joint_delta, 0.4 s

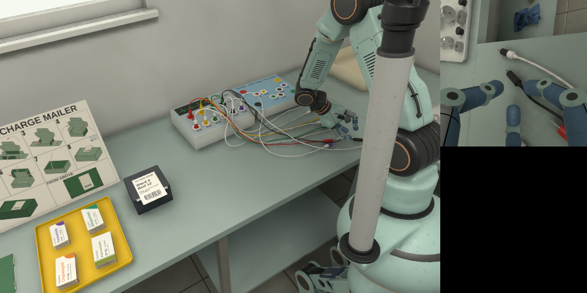R joints 2 26 129 -49 55 -18, 256 -166 54, -38 -61 -70, 37 59 -71, 28, tips 0 -22 147, 19 11 147, -20 11 147. Torso joints 269. Base. Camera -297 667 785, 67 -35 -65, -51 -86 -6

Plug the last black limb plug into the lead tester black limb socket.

R549534516435450527486t500505500i496498500m504498500 B500500500
